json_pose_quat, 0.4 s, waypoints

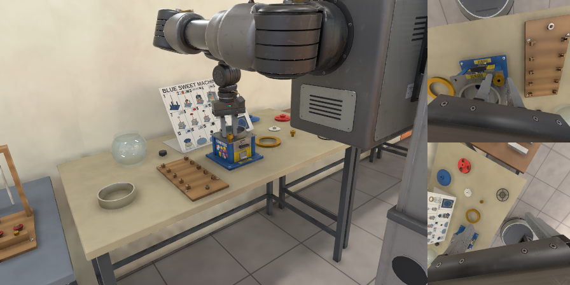R 424 -401 382, 19 -8 -98, -74 -66 -9, 110. L 523 60 136, 0 0 -100, 35 94 0, 30. Base. Camera -278 620 497, 79 -48 -37, -54 -84 -7
{"right": {"position": [0.424, -0.401, 0.382], "rotation": [0.003, -0.906, 0.411, -0.102], "gripper": 0.110}, "left": {"position": [0.523, 0.060, 0.136], "rotation": [0.003, -0.178, -0.984, -0.001], "gripper": 0.030}, "base": [0.000, 0.000, 0.000]}

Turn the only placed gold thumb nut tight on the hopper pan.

{"left": {"position": [0.523, 0.060, 0.137], "rotation": [0.003, -0.178, -0.984, -0.002], "gripper": 0.000}}
